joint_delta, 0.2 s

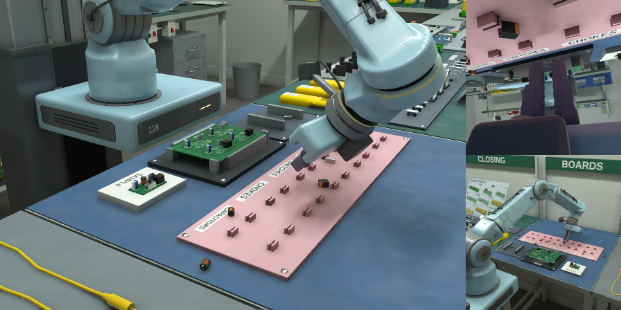R joints 8 62 -15 65 -31 112 -50, 575 -163 43, -62 8 -78, -15 -99 1, 8. Torso joints 488. Base. Camera 839 -766 319, -50 78 -38, 84 54 0

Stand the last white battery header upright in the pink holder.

R484559507424346695358492
